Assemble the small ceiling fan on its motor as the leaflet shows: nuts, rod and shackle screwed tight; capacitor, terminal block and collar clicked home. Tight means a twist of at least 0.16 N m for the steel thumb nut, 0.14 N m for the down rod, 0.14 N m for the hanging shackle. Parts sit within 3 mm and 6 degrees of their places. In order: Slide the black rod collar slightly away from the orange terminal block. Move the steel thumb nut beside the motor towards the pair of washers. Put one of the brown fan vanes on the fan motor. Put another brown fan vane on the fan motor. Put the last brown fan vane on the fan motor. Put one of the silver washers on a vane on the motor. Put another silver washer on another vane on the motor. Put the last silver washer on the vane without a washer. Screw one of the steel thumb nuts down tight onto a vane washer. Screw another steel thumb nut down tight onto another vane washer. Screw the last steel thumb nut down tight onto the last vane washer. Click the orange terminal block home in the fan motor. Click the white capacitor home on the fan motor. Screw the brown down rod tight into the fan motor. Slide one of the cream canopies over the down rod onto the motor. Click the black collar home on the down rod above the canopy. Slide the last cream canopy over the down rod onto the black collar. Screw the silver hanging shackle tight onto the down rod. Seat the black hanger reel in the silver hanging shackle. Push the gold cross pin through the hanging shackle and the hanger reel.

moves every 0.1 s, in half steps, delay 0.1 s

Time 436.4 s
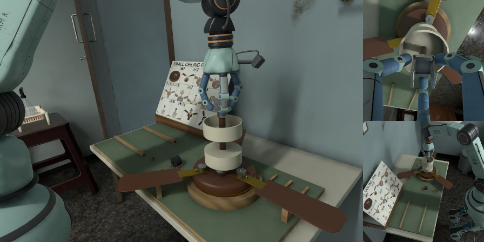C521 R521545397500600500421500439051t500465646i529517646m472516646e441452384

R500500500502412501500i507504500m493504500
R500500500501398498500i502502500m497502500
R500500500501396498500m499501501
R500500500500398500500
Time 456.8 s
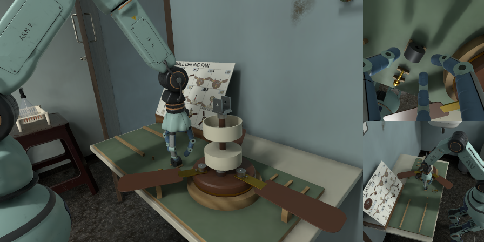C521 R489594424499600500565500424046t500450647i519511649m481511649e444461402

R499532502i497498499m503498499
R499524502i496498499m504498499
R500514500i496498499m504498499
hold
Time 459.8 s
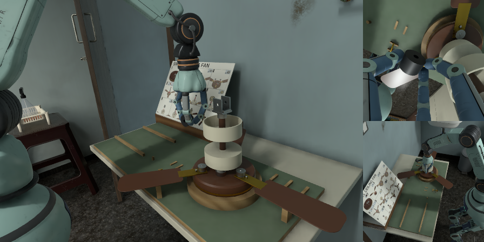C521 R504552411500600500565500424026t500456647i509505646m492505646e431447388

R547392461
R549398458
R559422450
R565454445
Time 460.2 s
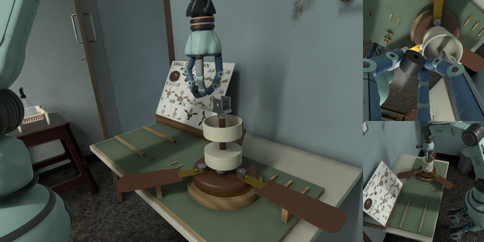C521 R516530400500600500565500424026t500456647i509505646m492505646e432447384

R560488451
R546510462
R525512479
hold
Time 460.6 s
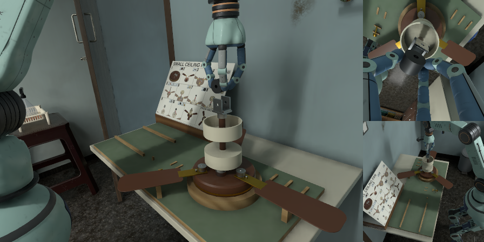C521 R524530393499600500565501424026t500456647i509505646m492505646e440451382

hold
hold
R500504500500502500500
R501508498500506500500
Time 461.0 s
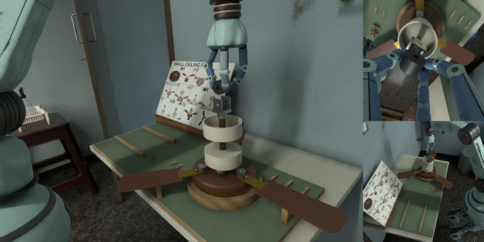C521 R524530393499600500565500424026t500456647i509505646m492505646e440451382

R501510498500506500500
R498512499500504500500
R498512499
R500510500500502500500
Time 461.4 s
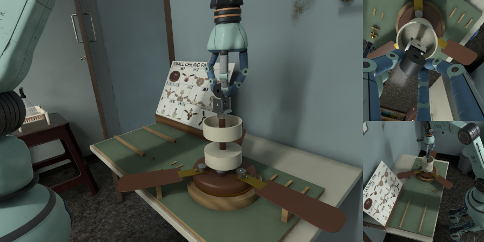C521 R524533393499600500562500422026t500456647i509505646m492505646e441451382

R500510500
R500512500
R500512500
R500512500
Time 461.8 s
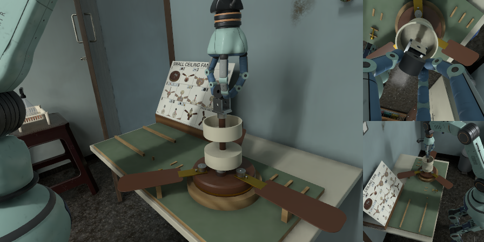C521 R524535393499600500562500421024t500457647i509504646m493503646e441451382

R500512500
R500512500
R500510500i500501501m497504502
R500510500m498504502
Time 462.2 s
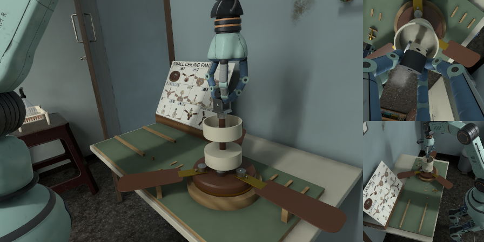C521 R524538393499600500562500421023t500458647i508505646m493503646e442452382

R500512500i500502501m498503501
R500512500
R500510500t500502500i500499500m500499500
R500510500
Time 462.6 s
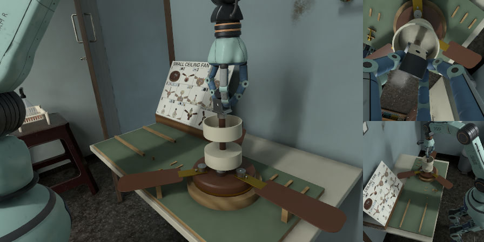C521 R524540393499600500562500421024t500461647i509506647m491505647e442452382

R500510500i500499499
hold
hold
R500500500t500497500
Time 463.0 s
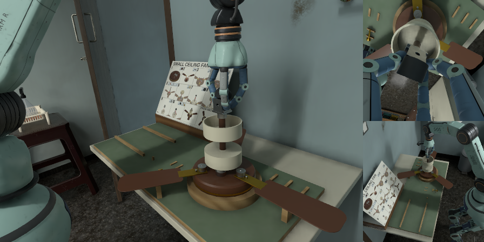C521 R524541393499600500562500421023t500462647i508505646m491505647e443452382

Rt500492501
hold
Rt500493500
Rt500495500
Rt500495500
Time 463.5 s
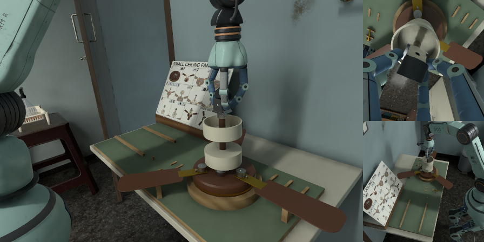C521 R524541393499600500562500421029t500452647i508505646m491505647e443452382

Rt500495499
Rt500495499
hold
hold
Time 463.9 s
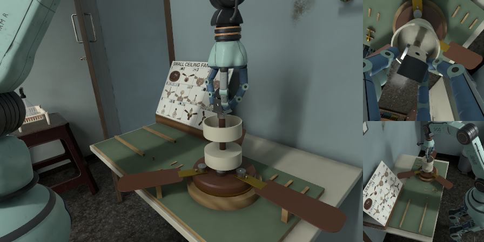C521 R524541393499600500562500421032t500447647i508505646m491505647e443452382

Rt500499500
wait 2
R501500498499500502500
R503498497496500505500
R505496497492500509500
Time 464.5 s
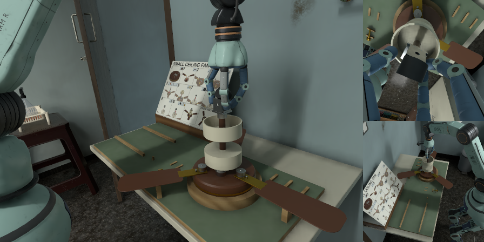C521 R524541393498600499562500421033t500446647i508505646m491505647e444453383

R506494499489500514500
R506494502486500517500
R506492502485500519500
R506492502484500520500
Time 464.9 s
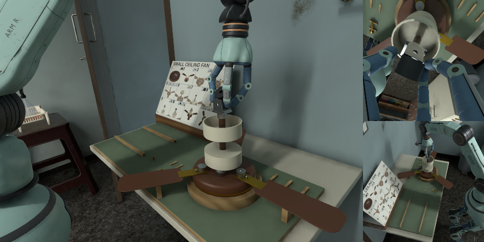C521 R525539392484598488562500421033t500446647i508505646m491505647e451459385

R506492502484500520500
R506492502484500520500
R504492501484500520500
R503494503485500519500
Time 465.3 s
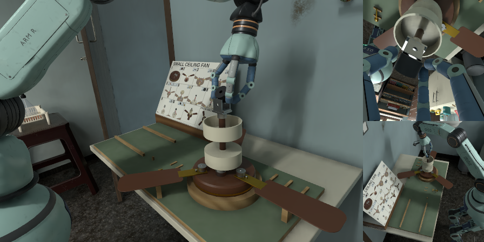C521 R526537392470592476562500421033t500446647i508505646m491505647e460469388

R503494503486500517500
R503494503489500514500
R502496501491500511500
R499498502495500506500
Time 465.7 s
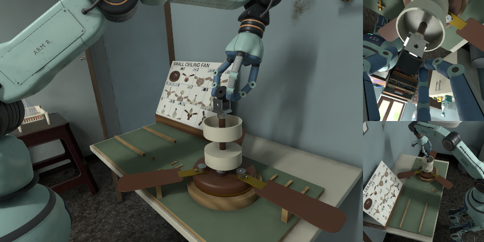C521 R526536393462587470562500421033t500446647i508505646m491505647e466477390

R499500502497500503500
R500498500499500502500
R500500500
hold
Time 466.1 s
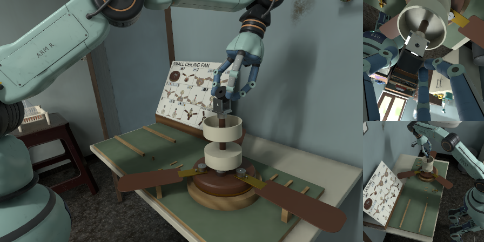C521 R526536393461587469562499421033t500446647i508505646m491505647e467479390

hold
R497500503
R498500506
hold
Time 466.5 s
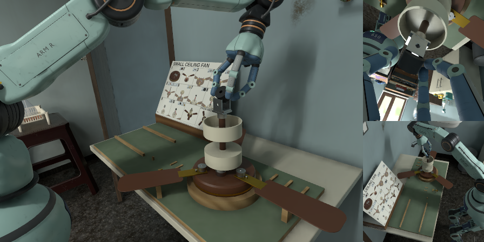C521 R526536394461587469562499421033t500446647i508505646m491505647e466479390

hold
hold
Rt500508500
hold
Rt500507500
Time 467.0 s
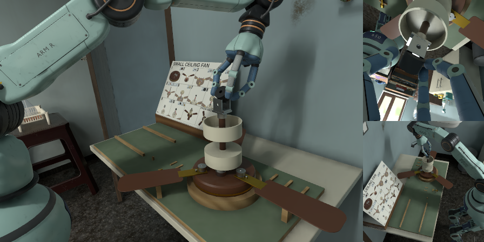C521 R526536394461587469562500421029t500452647i508505646m491505647e466479391

Rt500506500
Rt500506500
hold
Rt500506500
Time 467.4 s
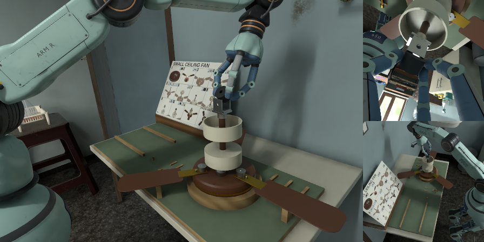C521 R526536394461587469562500421026t500457647i508506646m491506647e466479391

Rt500506499i500498500m501499499
Ri499497500
Ri500496500m500498499
Ri500495500m500497499
Rm500496499
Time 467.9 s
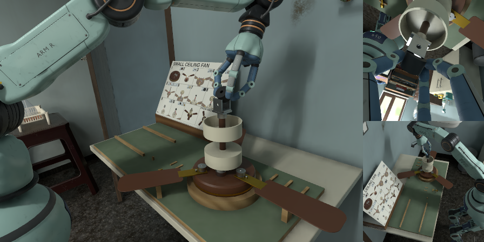C521 R526536394461587469562500421026t500458647i509506647m491506647e466479391

hold
R500498500501500498500
R499494502504500495500
R497490500510500488500
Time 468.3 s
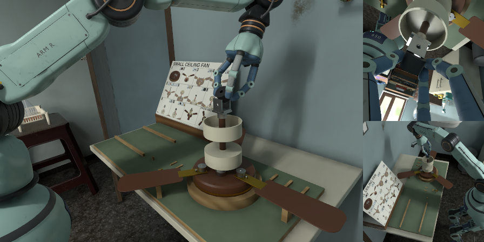C521 R526535394462588470562500421026t500457647i509505648m491505647e466477390

R494488498515500481500
R493488497519500477500
R493488497521500474500
R494488498523500472500
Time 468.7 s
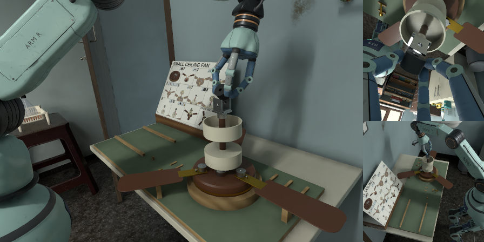C521 R525534394475595480562500421026t500457647i509505648m491505647e455463387

R493490497523500472500
R494494495523500472500
R494496498523500472500
R494496498520500475500
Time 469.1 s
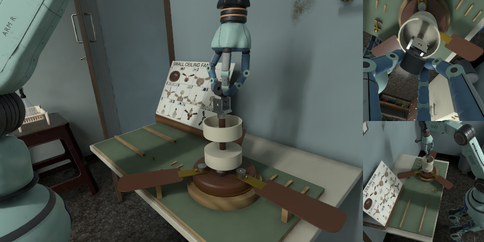C521 R524532393498600499562500421026t500457647i509505648m491505647e442452382

R494498498517500475500
R497500497514500483500
R497500497508500491500
R500500500504500495500
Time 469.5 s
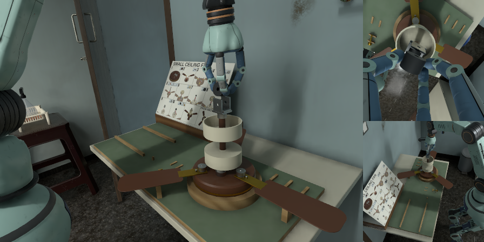C521 R524532393511599508562500421026t500457647i509505648m491505647e434447380

hold
hold
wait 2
R504502501
R504504501
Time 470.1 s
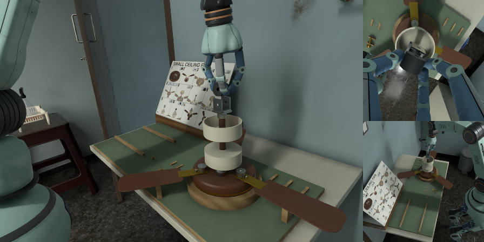C521 R524532393512599509562500421026t500457647i509505648m491505647e434447380

R504506501
hold
R502502501
R502504501501500498500
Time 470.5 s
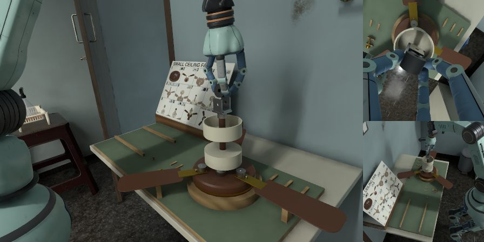C521 R525533394511599509562500421026t500457647i509505648m491505647e434447380

R500504500503500497500
R498504499505500494500
R497506497508500491500
R497508497509500489500
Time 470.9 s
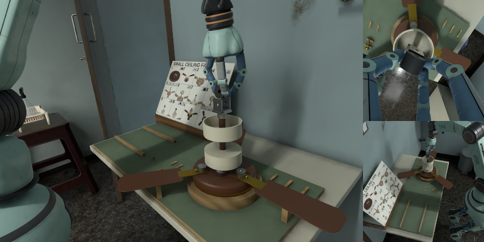C521 R525534394515598512562500421026t500457647i509505648m491505647e432446380

R497508497508500491500
R498506499505500494500
hold
hold
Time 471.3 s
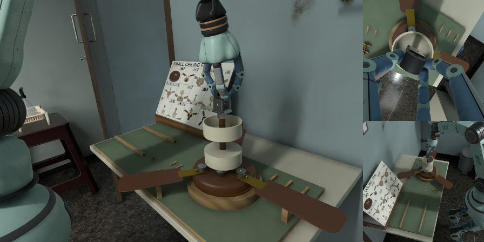C521 R524535393521596516562500421026t500457647i508505648m491505647e430445379

hold
R498506499503500497500
R497510497505500494500
R498510499505500494500
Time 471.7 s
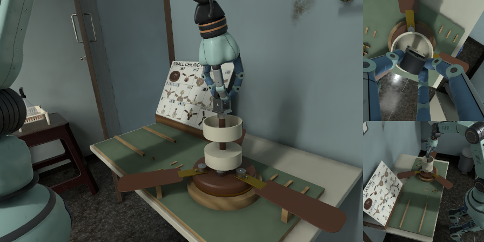C521 R524537393523595519562500421026t500457647i508505648m491505647e429444379

R498510499504500495500
R498512499503500497500
R497512500503500497500
R500512500
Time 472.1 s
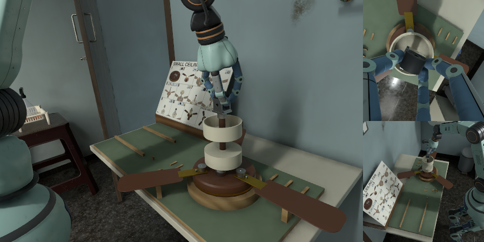C521 R524539393525595520562500421026t500457647i508505648m491505647e429444379

R500512500
R500510500
R499508502
R500506500
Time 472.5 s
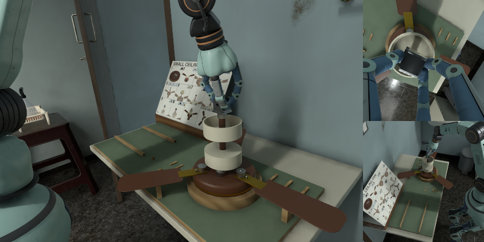C521 R524541393526594521562500421026t500457647i508505648m491505647e429444379

R500506500
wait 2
R500500500i502501500
hold
Ri502502500
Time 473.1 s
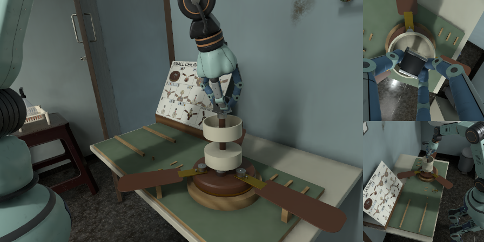C521 R524541393526594521562500421026t500457647i509506647m491505647e430444379

hold
Ri500499499
Ri499498499
Rt500493500i498497499m501500500
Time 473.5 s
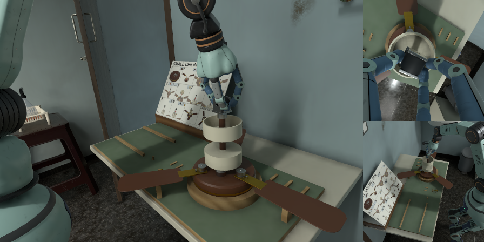C521 R524541393526594521562500421027t500458647i510507647m491505647e430444379

Ri498497499m501500500
Rt500493500i498497499m501500500
Rt500493500i499499500m499500500
Rt500493500m499500500
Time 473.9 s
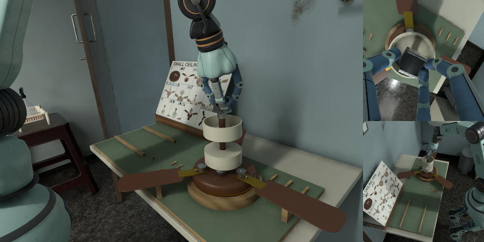C521 R524541393526594521562500421030t500450647i508504646m492505647e430445379

Rt500493500i500501500
Rt500493499
Rt500495500i500501500
Rt500496500
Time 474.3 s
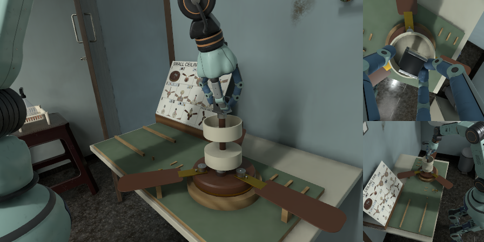C521 R524541393526594521562500421037t500441646i508505647m491505646e430444379

hold
Rt500498500
Rt500498500
Rt500498500i500499500
R501500498t500498500
R503498497
R505492497497500503500t500498500
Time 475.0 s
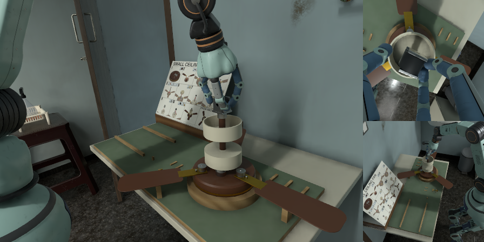C521 R524541393526594521562500421039t500437647i508505647m491505646e430445379

R504482498492500509500
R503472500487500516500t500498500
R503466503482500522500
R503464503480500525500
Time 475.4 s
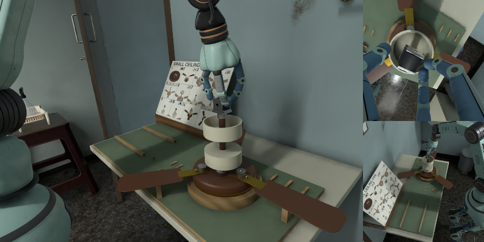C521 R524536392515598512562500421040t500435647i508505647m491505646e433446380

R502464504479500526500
R500474503482500522500
R500486503490500512500
R500496500496500505500
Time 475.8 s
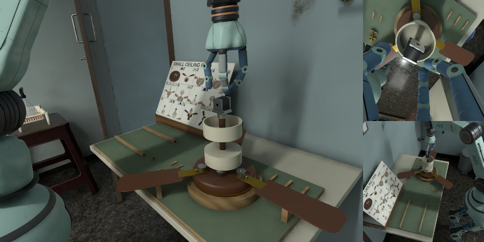C521 R524530393501600501562500421040t500435647i508505647m491505647e439450382

hold
R500500500
hold
hold
R479500491500502500500t500519500i510506500m490506500
